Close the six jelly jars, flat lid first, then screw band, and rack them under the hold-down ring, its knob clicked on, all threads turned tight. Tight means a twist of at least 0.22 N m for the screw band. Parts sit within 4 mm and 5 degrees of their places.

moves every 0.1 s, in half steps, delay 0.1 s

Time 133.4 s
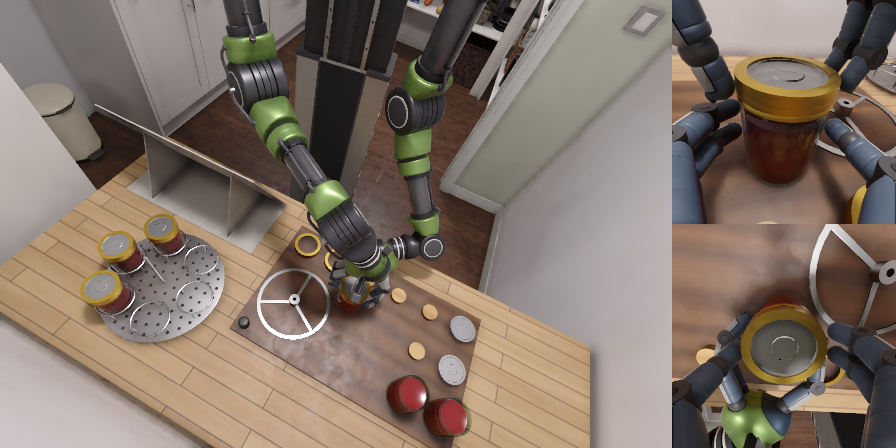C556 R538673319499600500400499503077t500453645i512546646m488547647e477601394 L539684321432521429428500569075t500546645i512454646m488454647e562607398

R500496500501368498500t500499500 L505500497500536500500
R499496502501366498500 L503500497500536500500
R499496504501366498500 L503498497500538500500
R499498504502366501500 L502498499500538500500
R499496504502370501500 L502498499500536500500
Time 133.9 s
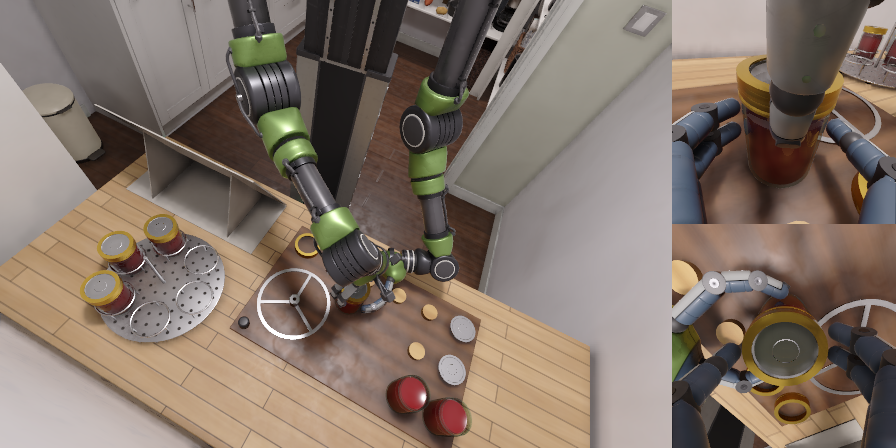C556 R538673319500600499432499426077t500453645i512546646m488546647e485592379 L540684320418521447446500584076t500547645i512454646m488454647e570607384

R497496503502384501500 L501498498500532500500
R497496505502404501500 L501498496500526500500
R497496505501438502500 L501498498501518498500
hold
hold
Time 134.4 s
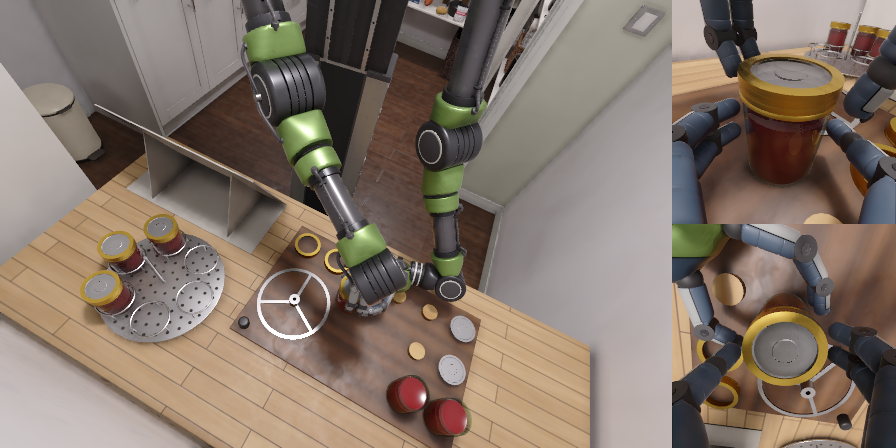C556 R538673319500600500488500401077t500453645i512546646m488546647e493583369 L540684320410521462461500592076t500547645i512454646m488454647e575605374

R499498504500498500500
hold
hold
hold
Rt500506500i500491500m500492500 L499498504t500494500i500505500m500508500
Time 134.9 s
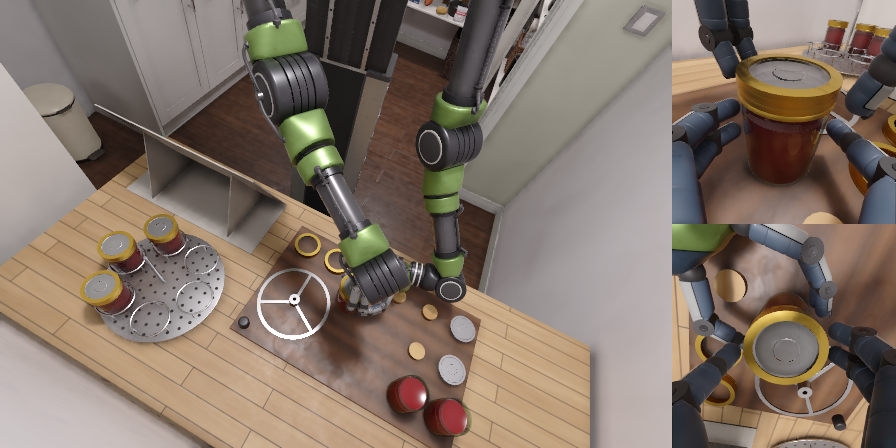C556 R538673319500600500489500401077t500453645i512546646m488546647e493583369 L540684320410521462461500592076t500547645i512454646m488454647e575605373

Ri500490500m500490500 Lm500510500
Rt500506500i500495500m500495500 Lt500494500i500505500m500505500
R499500504500504500500t500501500i500499500m500499500 L499498504499498502500t500499500i500505500m500499500
R499500504500530500500t500512499i500492499m500492499 L499498504499490502500i500505500m500499500
R499502504500564500500t500523496i500483497m500483497 L498498506500482500500t500495500i500503500m500504500
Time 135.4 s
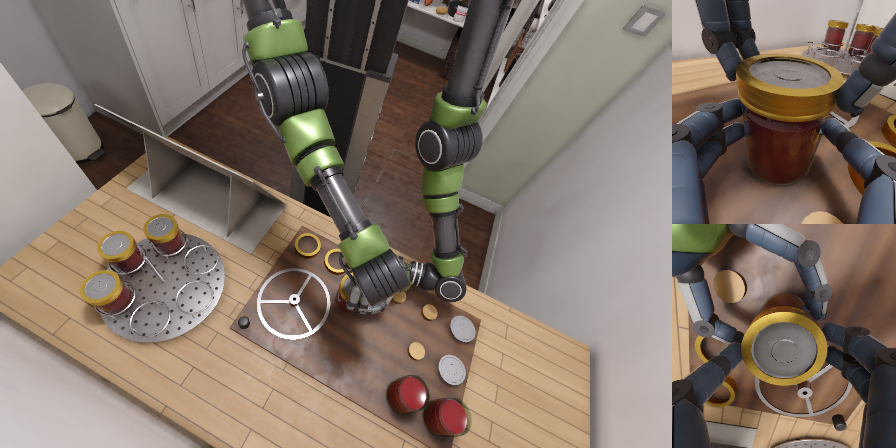C556 R538673319500600500485500401066t500458645i512540647m488541647e493583369 L540684320410520461460500592067t500543645i512459647m488458647e574605374

R499502504500598500500t500530493i500477496m500476496 L496500507500474500500t500490499i500506499m500508499
R497502503498618499500 L496498509500468500500t500486499i500509499m500511499
R497502503498630499500t500530493i500476496m500475496 L496498509500464500500
R499502502501634498500t500529493m500475495 L496498507500462500500t500487499i500511499m500511499
R499502502501634498500 L496498507500462500500
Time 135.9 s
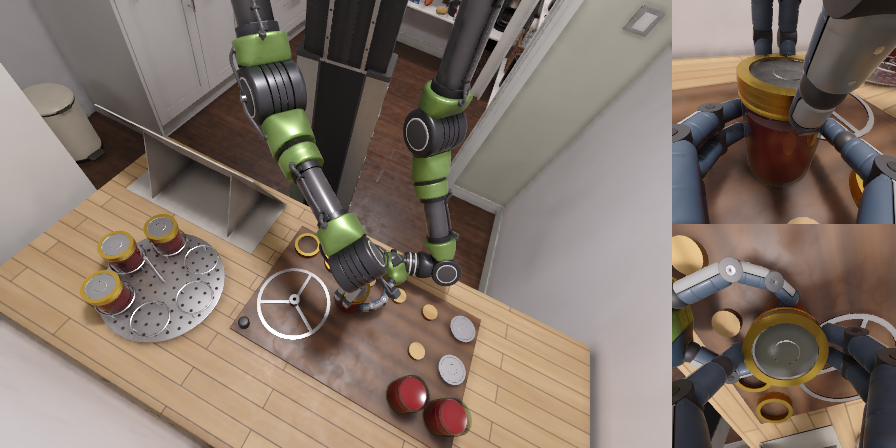C556 R538673319499600500419499441063t500460645i512539646m488541646e483594381 L540684321420521443442500581064t500540645i512459647m488459647e568607388

R499502502501634498500 L495498505500462500500
R499502504498634499500 L495498505500462500500
R499502504499632498500 L495498505498464499500
R499502504499618498500 L495498505498468499500
R501502504499598498500 L495498503498472499500
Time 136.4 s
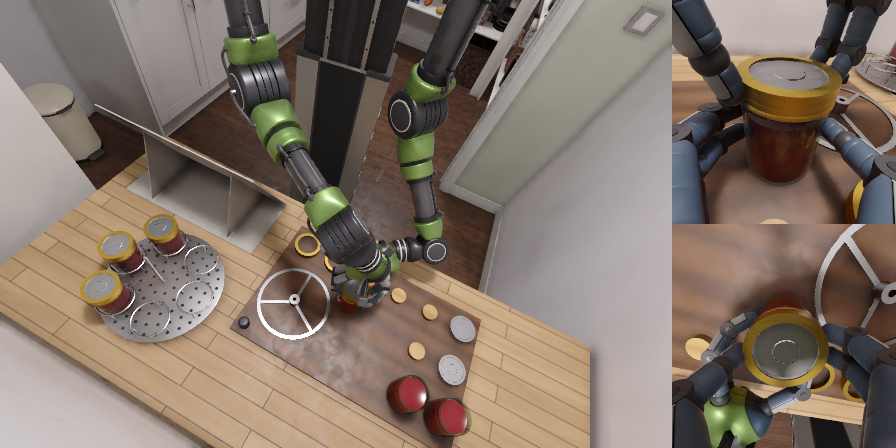C556 R538673319499600501404499528063t500460644i512539646m488541646e476601395 L540684322437521426424500565064t500540645i512459647m488460647e561607400

R501502502499566498500 L496500501499480502500
hold
hold
L499500502500496500500
hold
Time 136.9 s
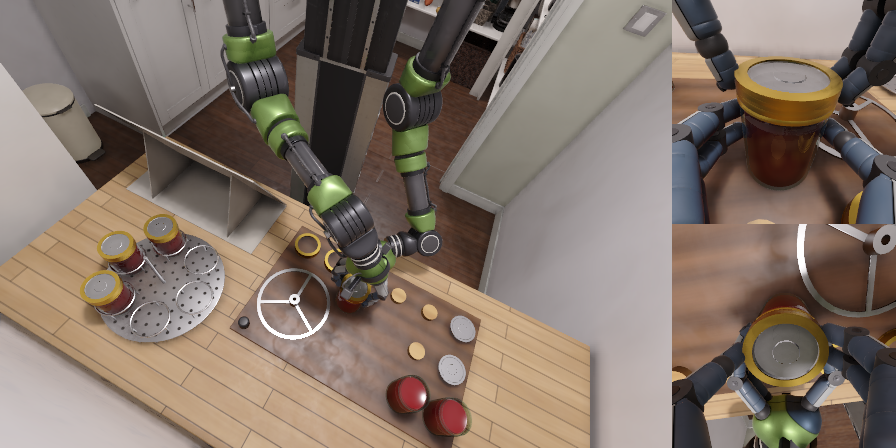C556 R538673319500600500415500553063t500460644i512539646m488541646e476602398 L539684321442521421419500559064t500540645i512459647m488459647e560606403

hold
Lt500494499i500506499m500506499
Lt500501500i500501500m500501500
Lt500502500i500499500m500499500
R499498502 L501498504t500503500i500497500m500497500
R499476502 L509492519t500503500i500496500m500496500
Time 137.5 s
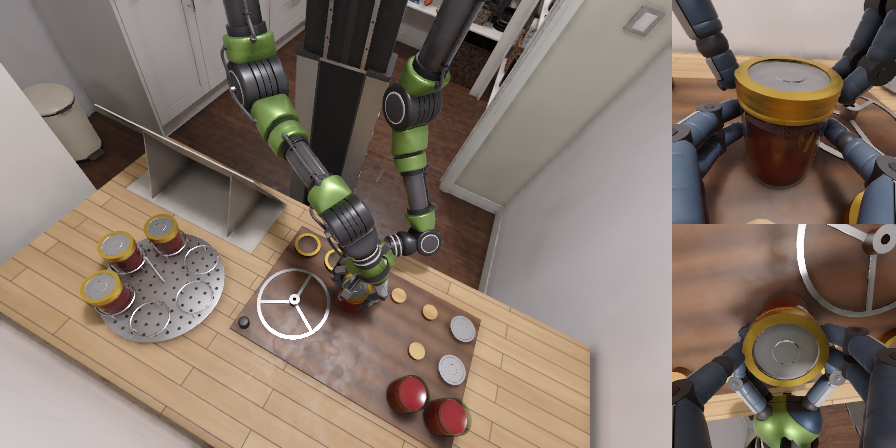C556 R538673319500600501416500554063t500460644i512540646m488541646e476603399 L539684322443521420419500558070t500543645i512457647m488456647e560606404

R494450500 L524482533501500498500
R464432495498500499500 L547474541508502494500t500503501i500499500m500499500
R428430489 L571472537516504486500
R388446485499496502500 L599476508536504474500
R364464481 L624482477553500462500
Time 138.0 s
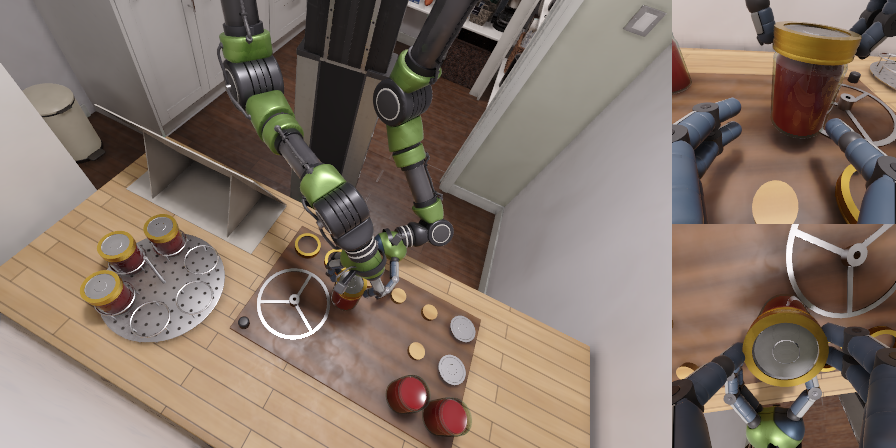C556 R529663318500600500416500554063t500460644i512540646m488541646e471604402 L550681327443531423420500559075t500547646i512455647m488454647e553605406

R353480478499494502500 L639488452567482456500
R349490477500494500500 L643490444572460455500
R349494477500494500500 L635492444572438461500
R348494479500494500500 L628492447573424467500
R348496479501494502500 L630494445577420475500
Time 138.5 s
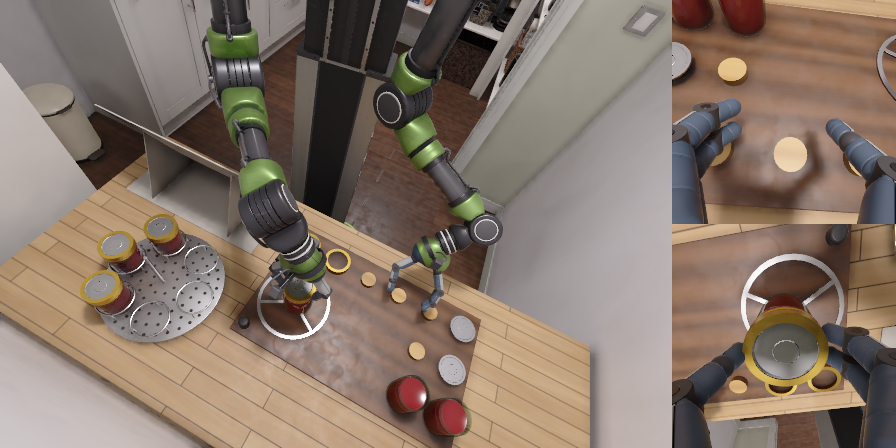C556 R499661313501600500413500550063t500460644i512540646m488541646e463606406 L578680317477578441406499535075t500547646i512455647m488454647e555606404

R348496479501494502500 L636496441581422482500
R349496477501494502500 L640500438583430491500
R349496475 L634502438581440499500
R349496475499496502500 L610500452565454503500
R349498477499496502500 L579498467547468504500
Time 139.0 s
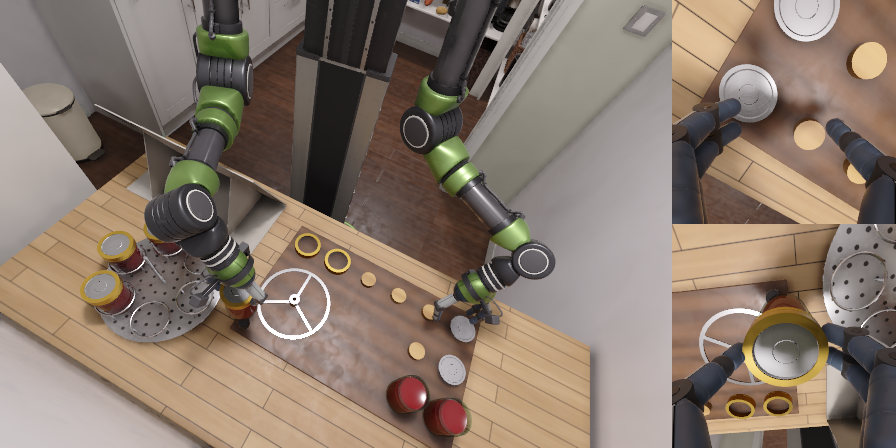C556 R465661307500600500411500546063t500460644i512540646m488541646e458605402 L608681304502600492401500486075t500547646i512455647m488454647e573606382

R348496479499494502500 L543496486526482503500
R347496483499494502500
R348494481499494502500
R354496480
R378496482502496501500
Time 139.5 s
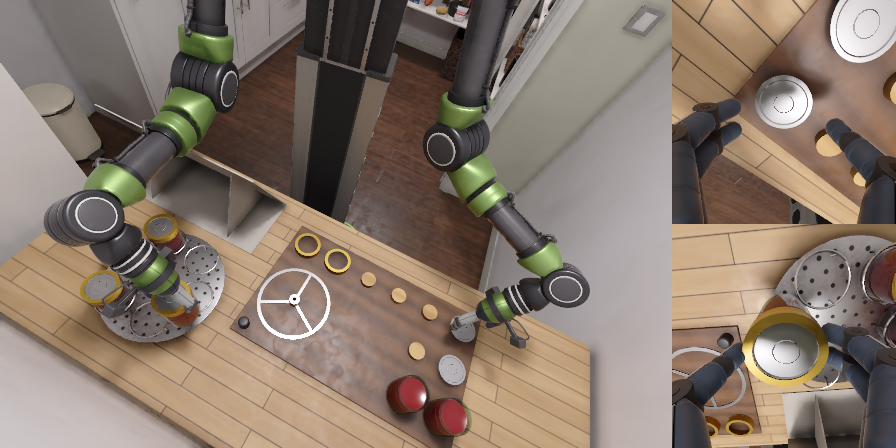C556 R434661303499600500410500543063t500460644i512540646m488541646e449602392 L612681304501600500402501480075t500547646i512455647m488454647e579604375

R408496486 L500500500
R448496495
R475494500499498502500
hold
hold
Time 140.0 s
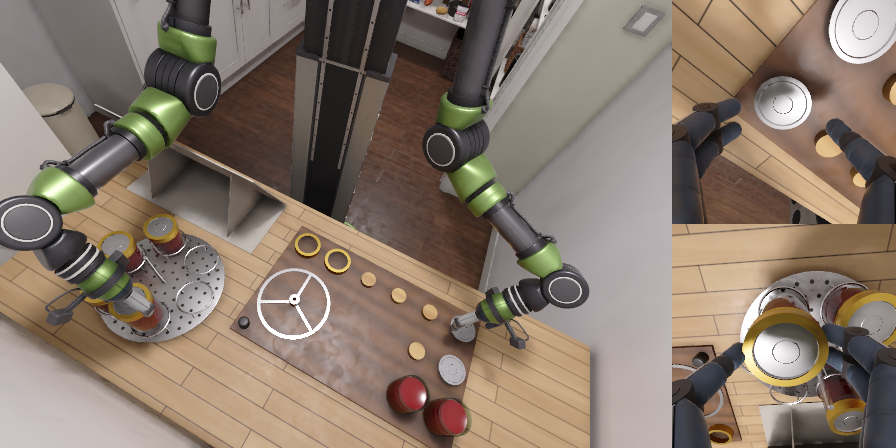C556 R424661301499600501409499542063t500460644i512540646m488541646e444599387 L612681303501600500402501481075t500547646i512455647m488454647e579604374

hold
hold
hold
hold
R502496501 L502500501
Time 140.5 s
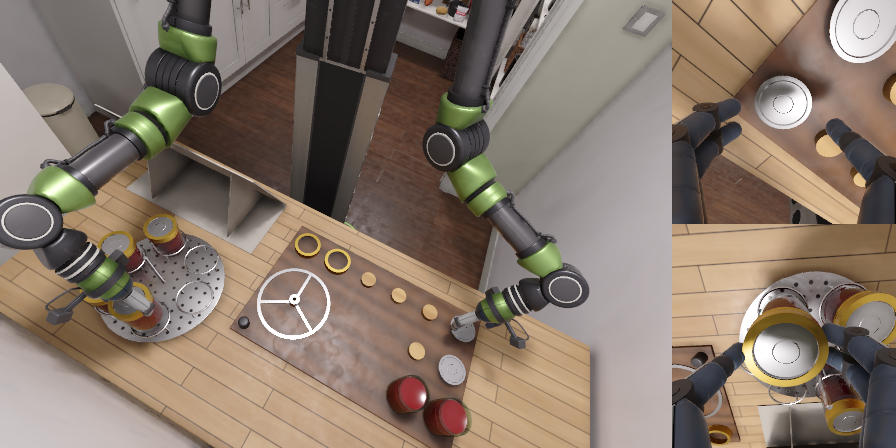C556 R424661301499600501409499542063t500460644i512540646m488541646e444599387 L612681303501600500402501481075t500547646i512455647m488454647e579604374

hold
hold
hold
hold
R500512500 L499514502t500499500i500501500
R500528500 L499528504t500494500i500504500m500503500
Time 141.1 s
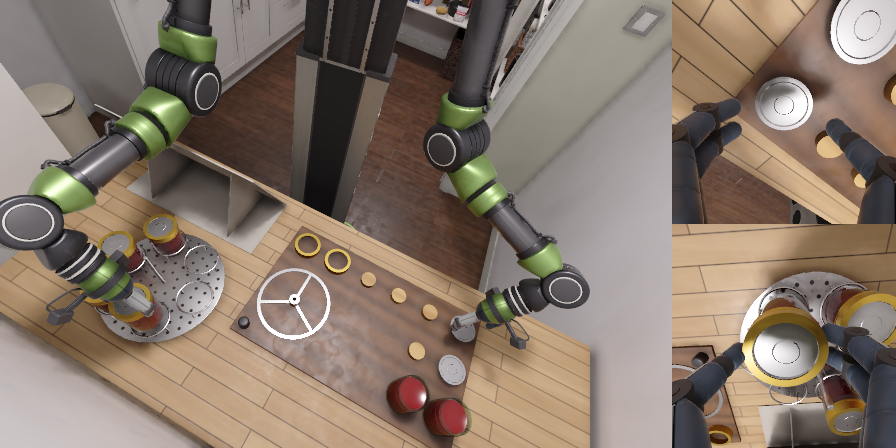C556 R425661301499600501409499542063t500460644i512540646m488541646e444599387 L612682303501600500402501481075t500546646i512455647m488454647e579604374

R501544498 L499542504t500499500i500501500m500500499
R500548500 L499544504t500494499i500505499m500505499
R500544500 L499544502t500501500i500500499m500501500
R499538502 L499538504i500499500
R499524502 L499524504m500499500
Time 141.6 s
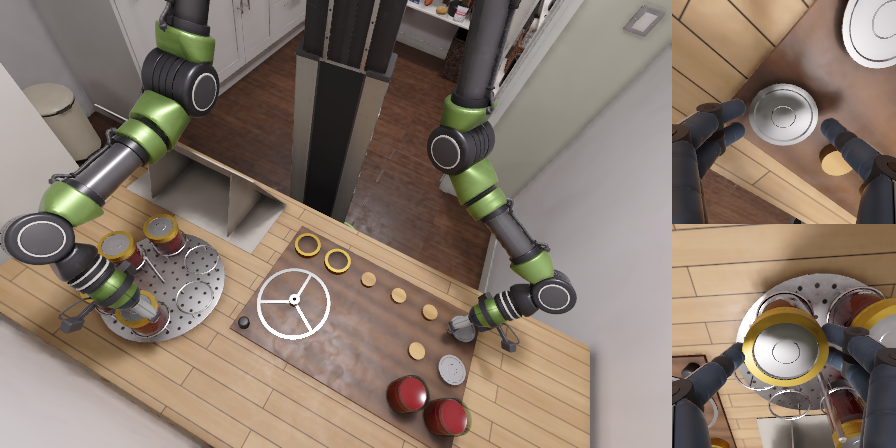C556 R425671300499600501409499542063t500460644i512540646m488541646e443598385 L612691303501600500402501481069t500543646i512458646m488457647e581603372

hold
L499502502
hold
hold
hold
R501502502t500515498i500487498m500487498 Lt500495500i500505500m500505500
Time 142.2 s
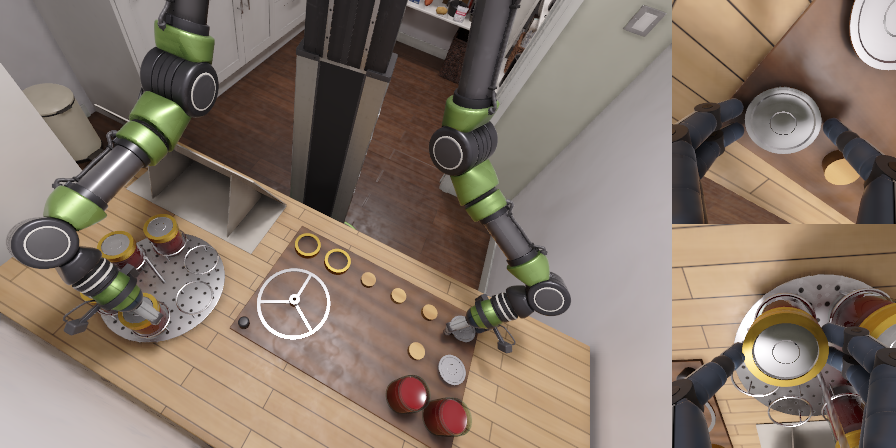C556 R425672300499600500409499542063t500460644i512540646m488541646e443598385 L612692303501600500402501481070t500544646i512456647m488457647e581603371

Rt500499500i500499500m500499500
Rt500499500i500501500m500501500 Li500505500m500505500
R499496502t500497500i500502500m500502500 Li500502500m500502500
R499478502t500497500i500503500m500503500
R501452504t500494500i500505500m500505500 Lt500497500m500502500
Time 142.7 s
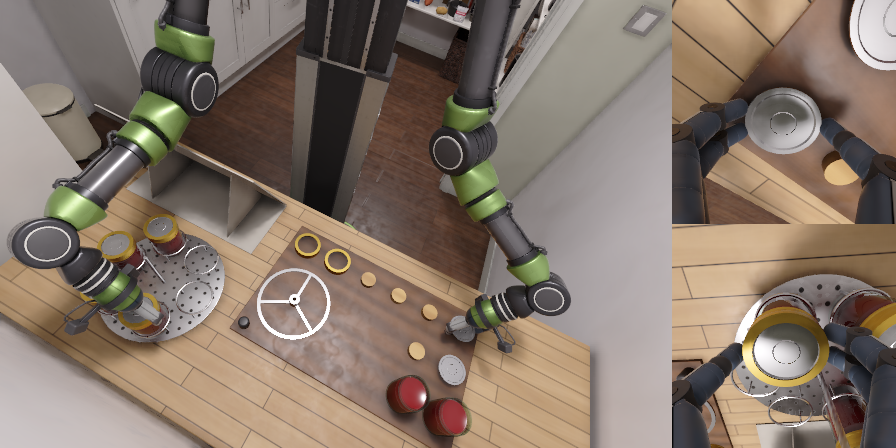C556 R425672300499600501409499542070t500457644i512543646m488544646e443598385 L612692303501600500402501481063t500540646i512461647m488461647e581603371

R506424508500498500500 L499494502
R517408515500494500500t500497501m500501500 L501486502i500502500
R547410533500484500500i500501500 L501466504
R581428554501474498500 L499446502
R609452574501466498500 L491410496500498500500
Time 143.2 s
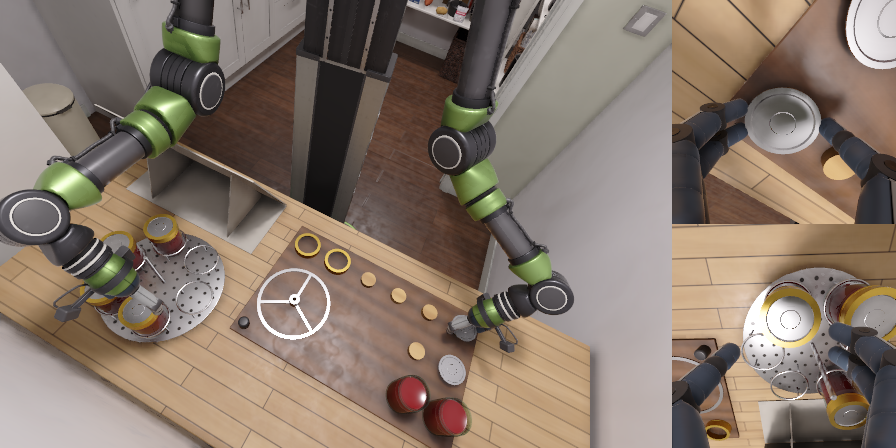C556 R433655306499600500406499533078t500452645i512546646m488547646e447601391 L612687303501600500402501481062t500540646i512461647m488461647e580604373

R621472583501462498500 L479384486
R626488587501460498500 L451376466500496500500
R627496585501458498500 L424390445
R627500585501458498500 L396426425500496500500
R627500585501460498500 L379460410500496500500
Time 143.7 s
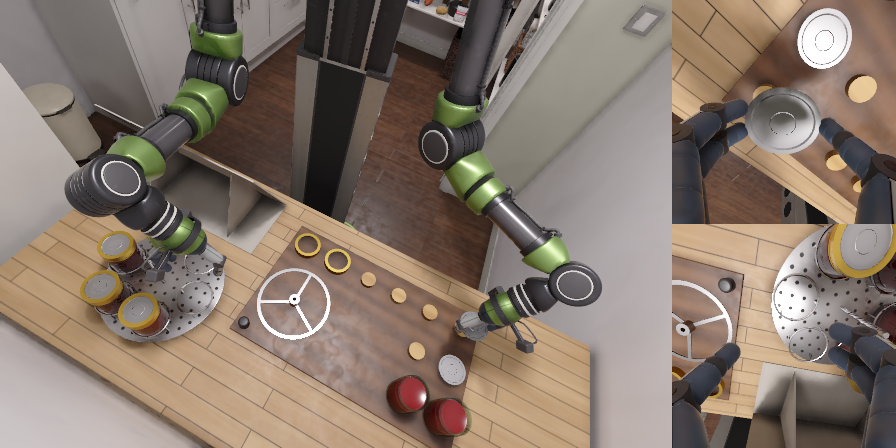C556 R459652322499600499400499505078t500452645i512546646m488547646e456606407 L599666293502600500402502478062t500540646i512461647m488461647e576605374

R627500585502460499500 L370484404500494500500
R627500585502462499500 L368496403
R621500582501464498500 L372498406499494502500
R614500578501466498500 L378498412
R592500566501472498500 L399498428498496501500
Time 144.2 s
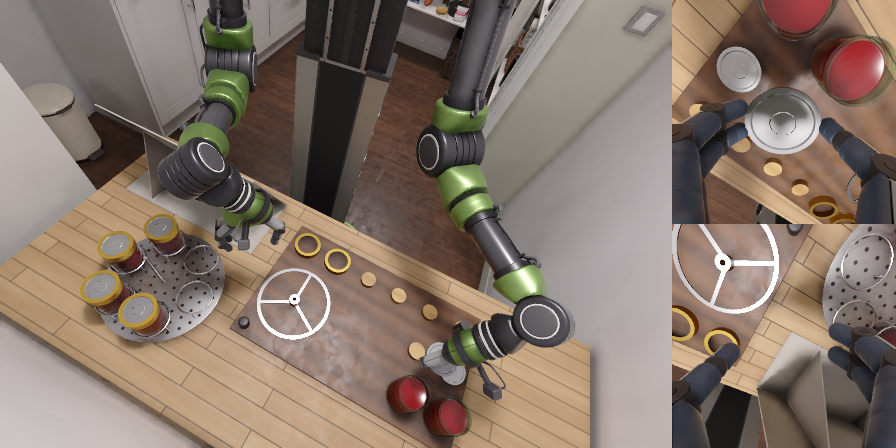C556 R482652337499600500402499481078t500452645i512546646m488547646e460607420 L576665276502600501403502475062t500540646i512461647m488461647e572602364

R568500549501480498500 L423498447
R540500529 L454500469
hold
R505500505501498498500
hold
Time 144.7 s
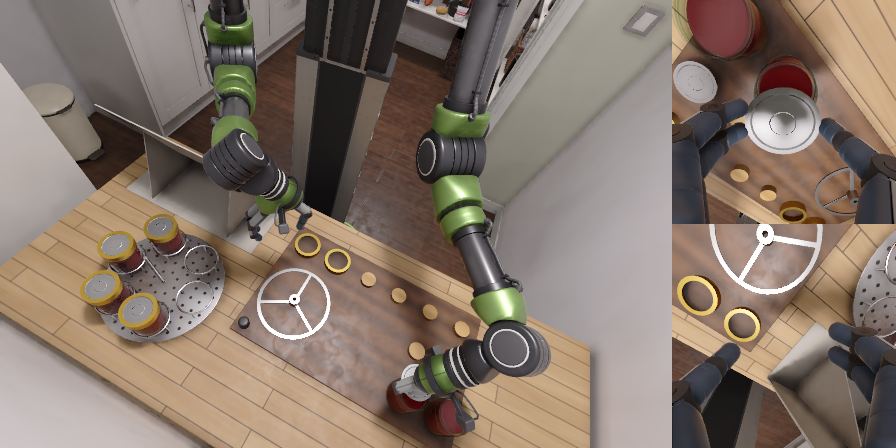C556 R492653343500600500404500472078t500452645i512546646m488547646e459607423 L565665268502600500403502474062t500540646i512461647m488461647e570601358

hold
R499498502
L501500498
L503506490
L504510485
L505514483
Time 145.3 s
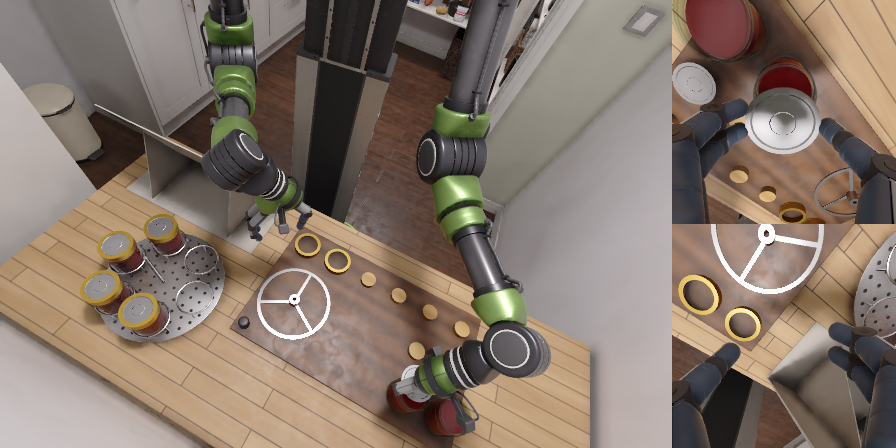C556 R492653343500600500404500472078t500452645i512546646m488547646e459607423 L566666267502600500403502474062t500540646i512461647m488461647e571600357

L504520485
L503528490
L501528498
L499520502
hold
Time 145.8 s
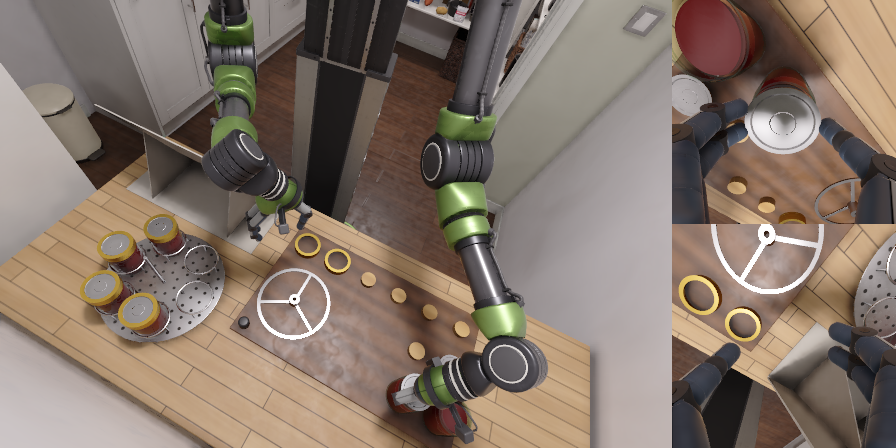C556 R492653343500600500404500472078t500452645i512546646m488547646e459607423 L567671265502600500403502474062t500540646i512461647m488461647e571598354

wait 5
L499496504
hold
hold
hold
Lt500498500i500501500
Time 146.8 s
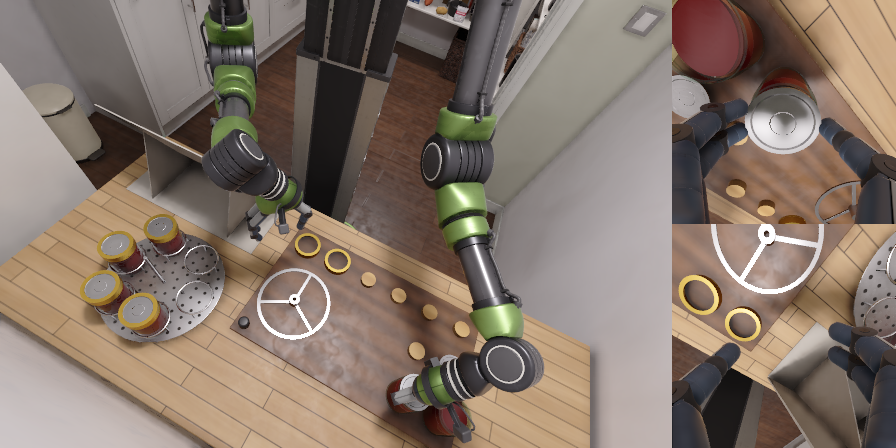C556 R492653343500600500404500472078t500452645i512546646m488547646e459607423 L567671265502600500403502474062t500540646i512461647m488461647e571599354

L499498502500498500500t500499500m500501500
Lt500501500i500499500m500499500
L497494503t500502500i500498500m500498500
L495478513t500504500i500496500m500496500
L487464527t500505500i500495500m500495500
L470466567t500506500i500494500m500495500
L454480606i500496500
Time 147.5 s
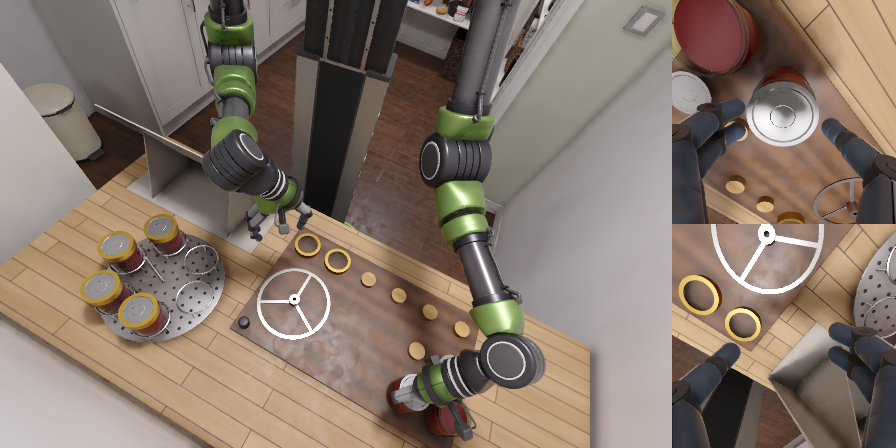C556 R492653343500600500404500472078t500452645i512546646m488547646e459607423 L565667268502600500404501473073t500545646i512456647m488456647e570601359

L441498639m500498500
L433506654499500502500
L429514659
L429520659
L432526658
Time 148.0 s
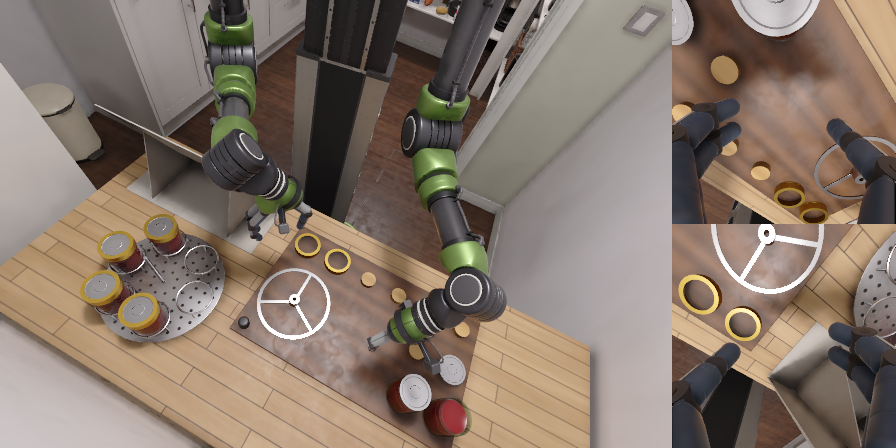C556 R492652343500600500404500472078t500452645i512546646m488547646e459607423 L553668295501600499404501473077t500548646i512454647m488454647e566607389

L432530656
L432536656
L433542654501500502500
L436548651
L440552641
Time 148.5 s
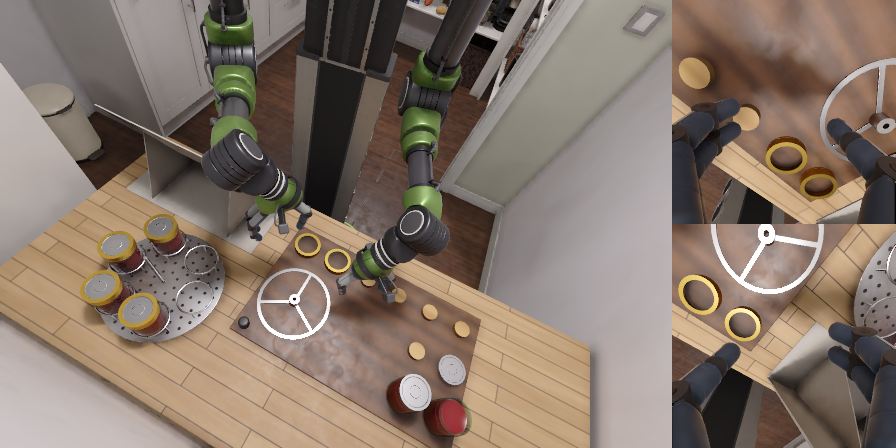C556 R491652343500600500404500472078t500452645i512546646m488547646e459607423 L538676330501600500404501473077t500548646i512454647m488454647e571603417

L453546616
L465538586
L481522549
L490512524
hold
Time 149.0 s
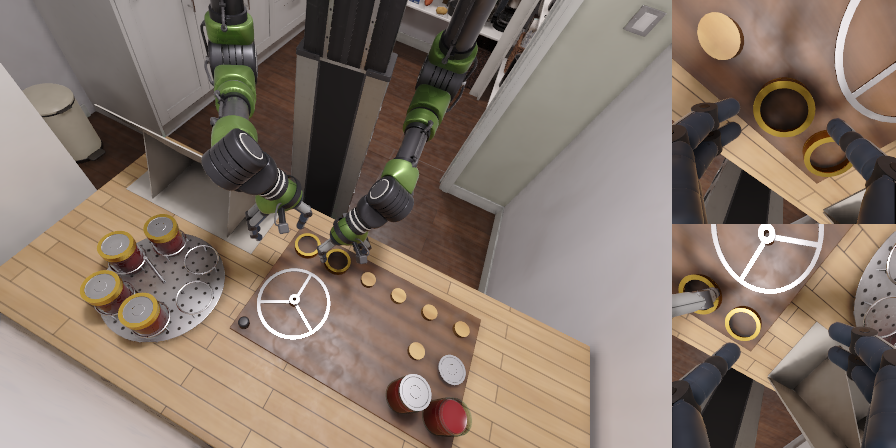C556 R492652343500600500404500472078t500452645i512546646m488547646e459607423 L531683346501600500404501473077t500548646i512454647m488454647e580600426

hold
hold
hold
L500514500
L500528500
L500540500
